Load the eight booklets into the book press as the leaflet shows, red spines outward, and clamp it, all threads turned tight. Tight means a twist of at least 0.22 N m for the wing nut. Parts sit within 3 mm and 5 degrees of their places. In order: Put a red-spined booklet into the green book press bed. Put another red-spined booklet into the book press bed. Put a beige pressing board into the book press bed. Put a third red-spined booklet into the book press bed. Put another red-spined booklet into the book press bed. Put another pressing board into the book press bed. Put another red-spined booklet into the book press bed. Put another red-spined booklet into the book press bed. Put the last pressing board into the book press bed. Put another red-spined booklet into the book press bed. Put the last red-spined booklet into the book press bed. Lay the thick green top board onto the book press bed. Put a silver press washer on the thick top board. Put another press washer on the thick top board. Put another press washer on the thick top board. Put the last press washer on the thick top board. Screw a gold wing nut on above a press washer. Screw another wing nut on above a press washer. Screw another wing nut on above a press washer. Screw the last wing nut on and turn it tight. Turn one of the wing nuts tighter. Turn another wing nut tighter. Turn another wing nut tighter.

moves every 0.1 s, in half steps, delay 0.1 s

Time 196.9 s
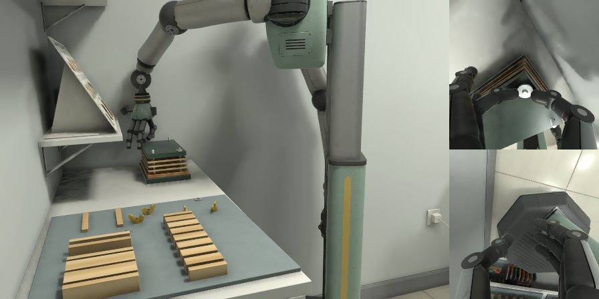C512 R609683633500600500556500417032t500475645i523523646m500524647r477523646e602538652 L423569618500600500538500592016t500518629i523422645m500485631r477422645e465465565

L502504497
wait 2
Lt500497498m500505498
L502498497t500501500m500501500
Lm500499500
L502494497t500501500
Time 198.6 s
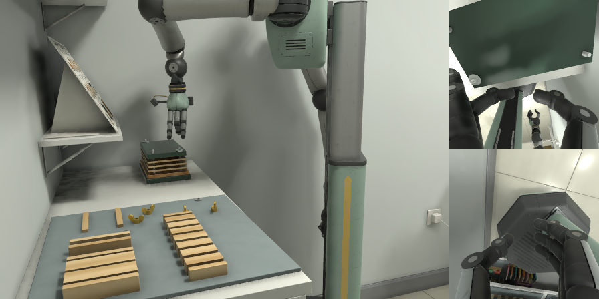C512 R609683633500600500556500417032t500475645i523523646m500524647r477523646e602538652 L461560598499600500497500600025t500522629i523402633m500480631r477400632e457460533

L560512398498456499500i500496496r500498498
L547516391500454497500r500498498
L535524380500452497500r500497497
L525528371498452499500
L519532369498452499500
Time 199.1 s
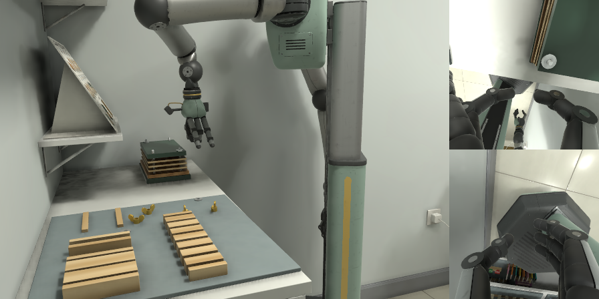C512 R609683633500600500556500417032t500475645i523523646m500524647r477523646e602538652 L474564568500600500455499589025t500523629i523398629m500480631r477400631e460466505

L514532368498450499500
L514532368498448499500e576504368
L514530373500450500500e589498377
L514532373500452500500e602498386
L515534378500454500500
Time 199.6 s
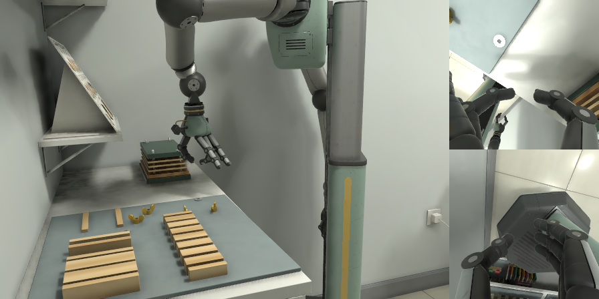C512 R609683633500600500556500417032t500475645i523523646m500524647r477523646e602538652 L478573532500600500419500558025t500523629i523398629m500480631r477400631e479469470

L511540405499464502500
L507550441499478502500
L503546475500490500500
L502536494
L500518503
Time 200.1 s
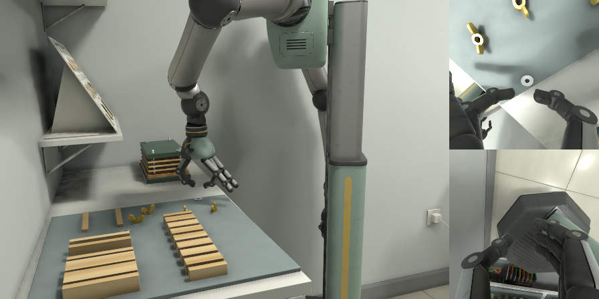C512 R609683632500600500556500417032t500475645i523523646m500524647r477523646e602538652 L480585514500600501407500538025t500523629i523398629m500480631r477400631e497471455

L500506503
hold
hold
hold
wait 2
L499498504
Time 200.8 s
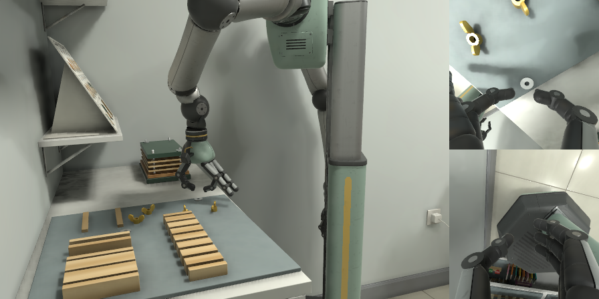C512 R609683633500600500556500417032t500475645i523523646m500524647r477523646e602538652 L480587514500600500407500538025t500523629i523398629m500480631r477400631e496472455

hold
hold
L500498503
hold
hold
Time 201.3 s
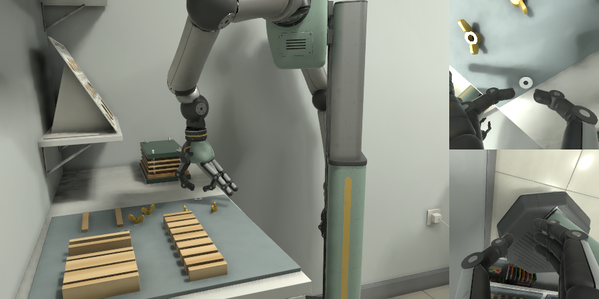C512 R609683633500600500556500417032t500475645i523523646m500524647r477523646e602538652 L480587514500600500407500538025t500523629i523398629m500480631r477400631e496472456

L502504501
L502510501
L502516501
L499522502
L499522502
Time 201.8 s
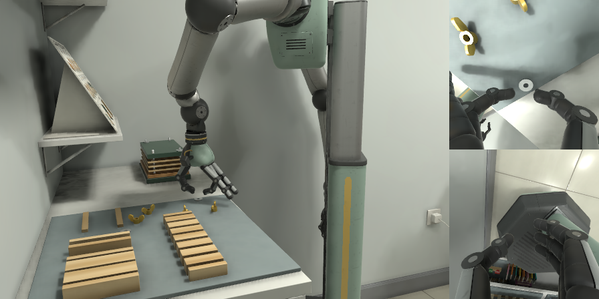C512 R609683633500600500556500417032t500475645i523523646m500524647r477523646e602538652 L480590514500600500407500538025t500523629i523398629m500480631r477400631e495473456

L500518500
L502512501
L502508501
hold
hold
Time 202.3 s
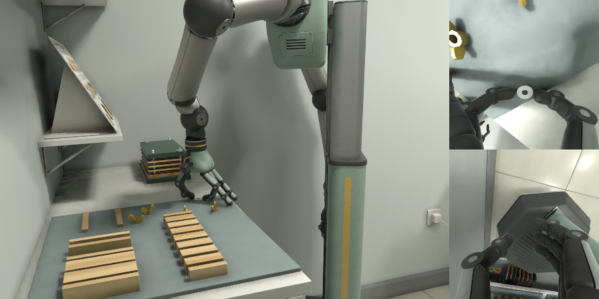C512 R609683633500600500556500417032t500475645i523523646m500524647r477523646e602538652 L479594514500600500407500538025t500522629i523398629m500479630r477400631e494475458

L502500501500498500500
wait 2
Lt500498501m500501501r500498498
Lt500495500m500505500
hold
Lm500505500
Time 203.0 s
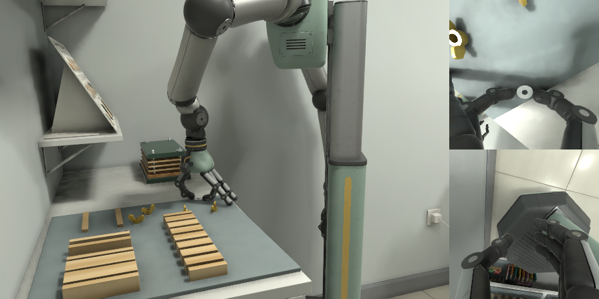C512 R609683633500600500556500417032t500475645i523523646m500524647r477523646e602538652 L479594514500600500407500537024t500521629i523398629m500480631r477400632e494475458

Lt500497500m500505500
Lt500497500m500500501
Lt500500499i500501501m500502499
Lt500499498i500503503m500505497r500500499
Li500505504r500502501
L502496501t500497499i500506505m500506498r500502502
L502492501i500506505r500501501
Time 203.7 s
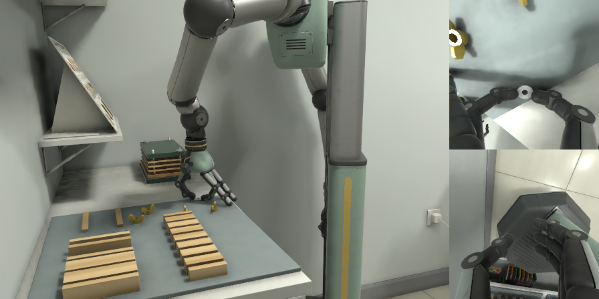C512 R609683633500600500556500417032t500475645i523523646m500524647r477523646e602538652 L479594514500600500407500537017t500519628i523399631m500485630r477403634e494475458

L500482500t500496499i500506505r500501501
L500470500t500495498i500506505m500506498r500502502
L499450504t500494498i500507505m500507497r500504503
L500430510t500494497i500507504m500508496r500504503e502470497
L493424531
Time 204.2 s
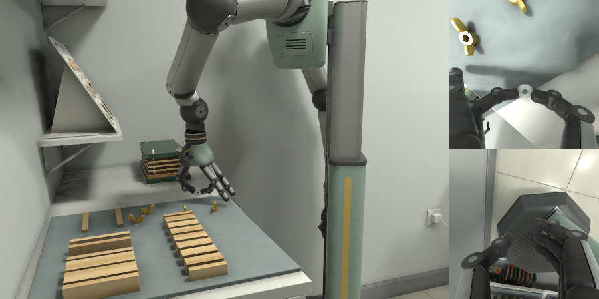C512 R609683633500600500556500417032t500475645i523523646m500524647r477523646e602538652 L479587515500600501407500537016t500519629i523407637m500485631r477406637e496472456

L484426557i500506503m500509496r500503502
L477436584i500507504
L470442606
L466448615i500507503r500502501e404484601
L468454619498502499500e405464614
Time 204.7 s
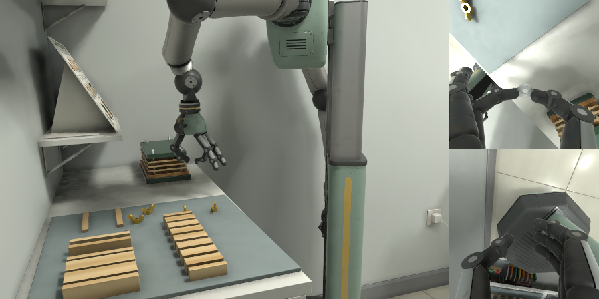C512 R609683632500600500556500417032t500475645i523523646m500524647r477523646e602538652 L474569532500600501407499537016t500519629i523418643m500485631r477411640e483467466

L468464619r500503502e418464621
L467470623m500509495r500504502e430462627
L468480622e448468627
L464484624e458480622
L464490624r500503501e472496620
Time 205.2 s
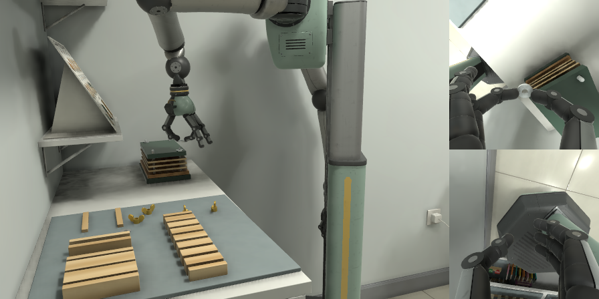C512 R609683633500600500556500417032t500475645i523523646m500524647r477523646e602538652 L463559565500600500407500538016t500519629i523422645m500485631r477416642e461458499

L465492627e479498620
L466494625r500504502e491492624
L465492627r500504502e501480628
L465492622e511490623
L467494621e519502619
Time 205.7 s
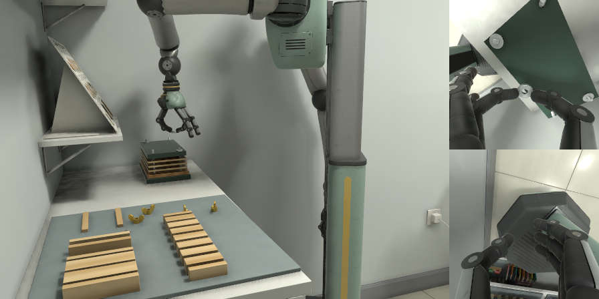C512 R609683633500600500556500417032t500475645i523523646m500524647r477523646e602538652 L453557599500600500407500538016t500519629i523422645m500485631r477420644e457455533

L470500609e528508613
L473508591
L485520553
L496526517
L498518496
